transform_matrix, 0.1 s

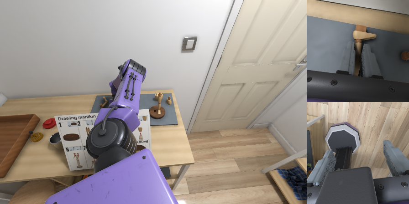R 435 -300 371, 0 0 -100, 0 -100 0, 94. L 125 631 32, -27 -53 -80, -90 43 1, 16. Base. Head 62 47. Camera 88 71 721, 32 61 -73, 88 -47 0
right matrix: 1.000 0.000 0.001 0.435 0.000 -1.000 0.000 -0.300 0.001 0.000 -1.000 0.371; gripper: 0.094
left matrix: -0.342 -0.902 -0.265 0.125 -0.729 0.433 -0.531 0.631 0.594 0.012 -0.805 0.032; gripper: 0.016
base: 0.000 0.000 0.000
head: 1.082 0.813

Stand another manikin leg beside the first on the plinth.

left matrix: -0.342 -0.901 -0.265 0.125 -0.729 0.433 -0.531 0.631 0.593 0.011 -0.805 0.032; gripper: 0.000
